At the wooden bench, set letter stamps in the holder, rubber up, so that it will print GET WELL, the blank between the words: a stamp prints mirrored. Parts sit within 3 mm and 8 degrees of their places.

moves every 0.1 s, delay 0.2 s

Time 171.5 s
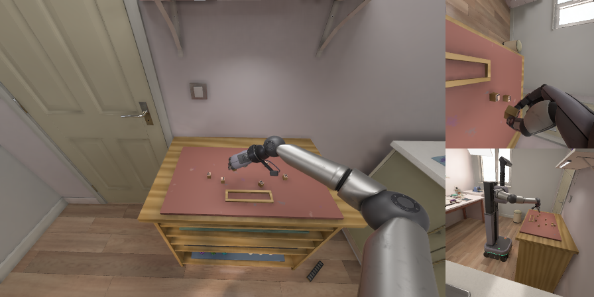C540 R508620362481582554406500467005t513526604i513551605m506537554r492535549e580576286 E500540

hold
hold
hold
hold
hold
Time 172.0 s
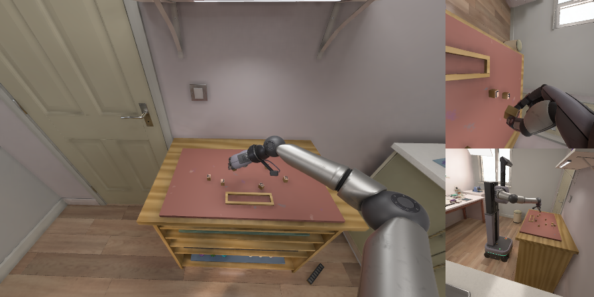C540 R509619363481582554406500467005t513526604i513551605m506537554r492535549e580576289 E500540

hold
hold
R500502499
R501506499
R502512498
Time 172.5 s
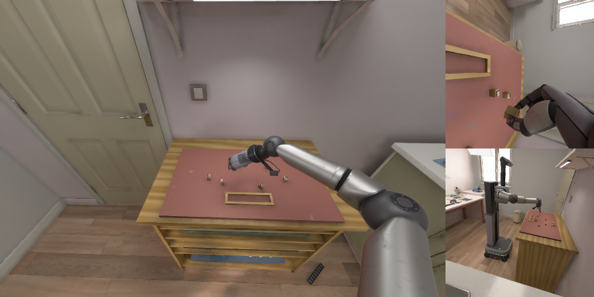C540 R508619363481582554406500467005t513526604i513551605m506537554r492535549e580576289 E500540

R503516498t501507499
R503520497
R504523497
R504524497
R505524497t501505498i500495499m500500501
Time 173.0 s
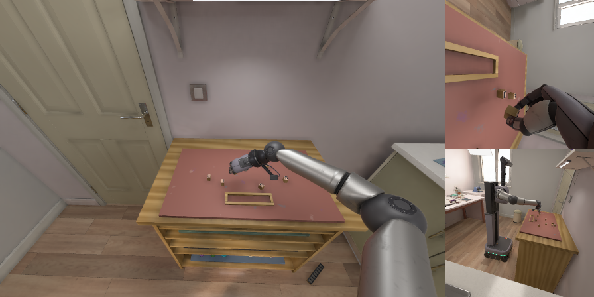C540 R510626362481582554406500467005t513526605i513551605m506537554r492535549e581578289 E500540

R505522497t501504499i500497500r500500501
R504520498t501503499i500497500m500500502
R503516498t500502499i500497499m500500503r500499502
R502512498t500501500m500500503r500499502
R500510498500499500500i500498499m499500503r500499503
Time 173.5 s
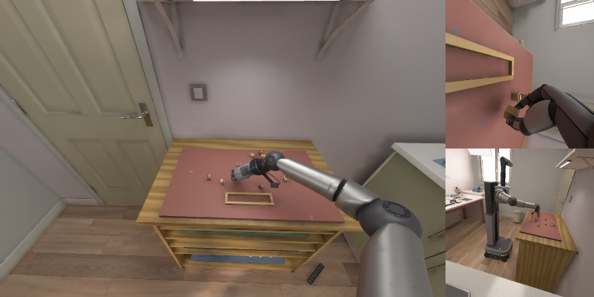C540 R512635361481582554406500467005t514526604i513552606m506537555r492535549e581582288 E500540

R500508498m499500503
R499505498t500503499
R500503497
R501502496
R501502495t500503499i501496499
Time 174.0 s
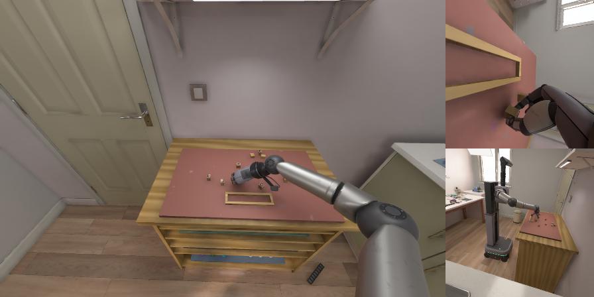C540 R513639361480582554406500466006t513526604i513552605m505537559r492534552e581584288 E500540

R500502496t500506498i501493498m500500498r500500499
R499501498i501492498r500500498
Rt500507498m500500497
Rr500500498
Rm500500497r500501498
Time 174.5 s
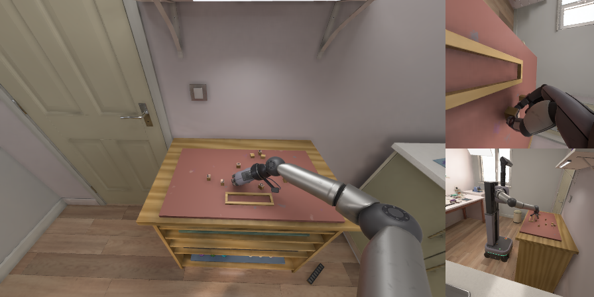C540 R513640360480582554406500466005t513526604i513551605m505537558r492534551e582584287 E500540

Ri501494498
Rt500503499i500497499m500500499
Rt501500500i500499500m500500502r500499501
Rt500498500i500501500m500500502
Rt500497500i500503500
R499497500t500496500i500504500
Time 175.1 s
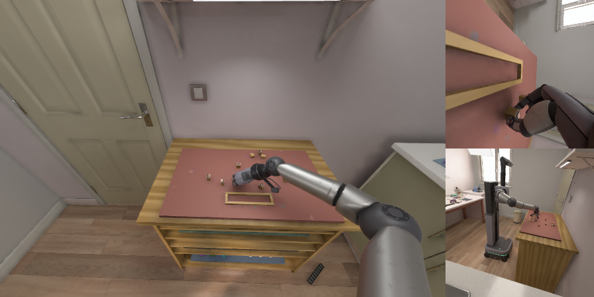C540 R513640360480582554406500466006t513525604i513551605m505537556r492535550e582584287 E500540

R499493500t500492500i500510500m500500501r500500502
R499487499t500484500i499517500m500500502r500500503
R499482499499500499500t500483500i499519500r500500504
R499480500495500498500m500500504r500500503
R499479501490500496500i500507500r500500502
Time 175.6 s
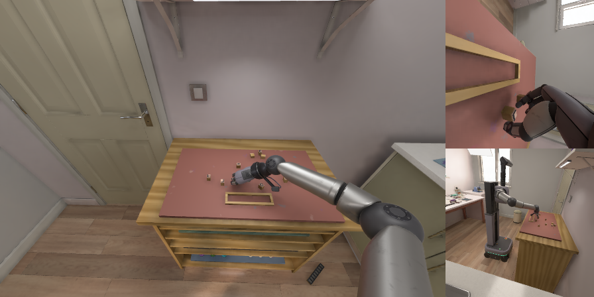C540 R513638360480582554406500466025t512514604i513565606m505537558r492534552e582584287 E500540

R498483502485500495500e485489512
R498488502481500493500r500500501e478492517
R497494503479500492500m500500501
R497497503477500491500
R497498503477500491500
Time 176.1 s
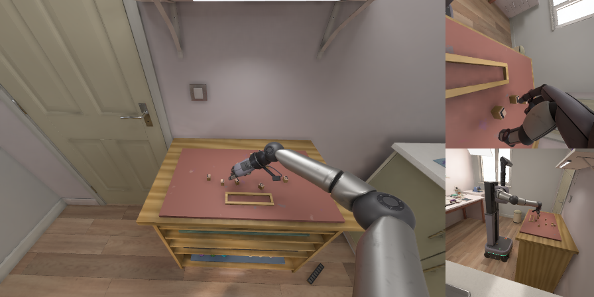C540 R513631360486592537406500466039t512504604i512575606m505537562r492534555e578579291 E500540

R498498503478500491500
R498498502481500492500
R498498501485500494500
R498498500490500496500
R499499500
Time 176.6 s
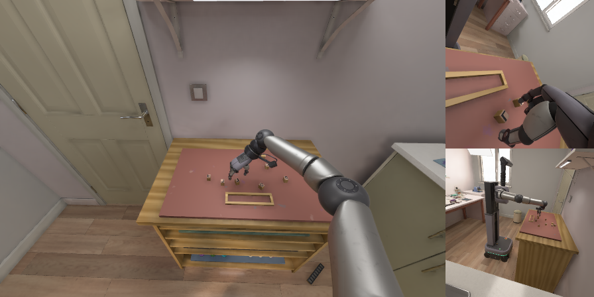C540 R513631360498600507406500466039t513504604i512575606m505537562r492534555e563577300 E500540

hold
hold
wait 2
R499494499
R499488499
R499480499
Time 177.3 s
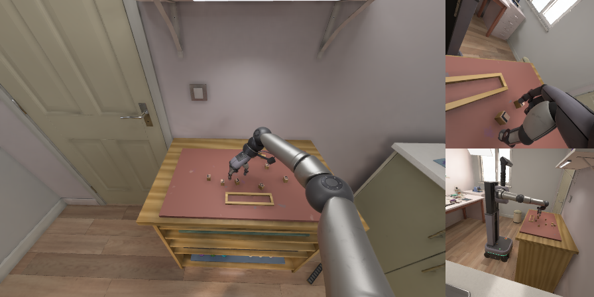C540 R513631361500600500406500466039t513504604i512575606m505537562r492534555e556578302 E500540

R499477499
R499477499
R499481499
R499487499
hold
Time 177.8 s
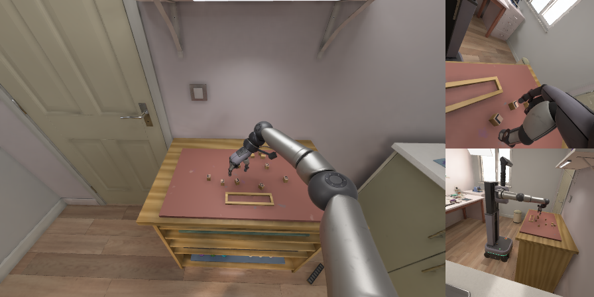C540 R513624361500600500406500466039t513504604i512575606m505537562r492534555e557575302 E500540

hold
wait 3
R499499498
hold
R499499498
hold
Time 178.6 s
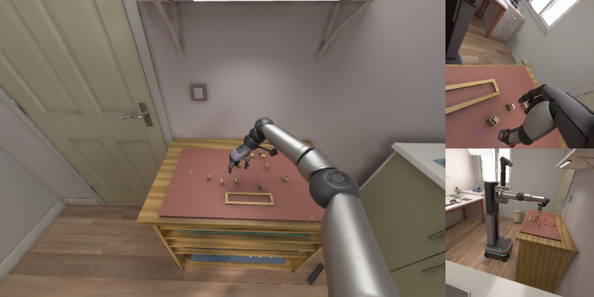C540 R513621361500600500406500466039t513504604i512575606m505537562r492534555e557573302 E500540

hold
B499500500
B494500500
B483500500
R499498497500500500500 B471500500
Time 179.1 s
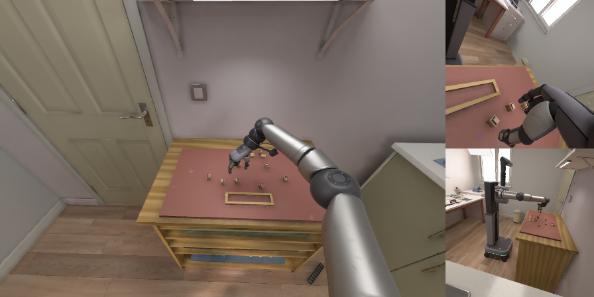C540 R513621360500600500406500466039t513504604i512575606m505537562r492534555e557573301 E500540

B460500500
B451500500
B444500500
B439500500
B437500500
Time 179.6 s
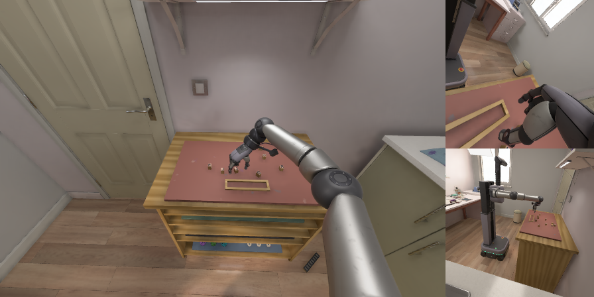C540 R513621360500600500406500466039t513504604i512575606m505537562r492534555e558573304 E500540

B436500500
B438500500
B442500500
B449500500
B457500500
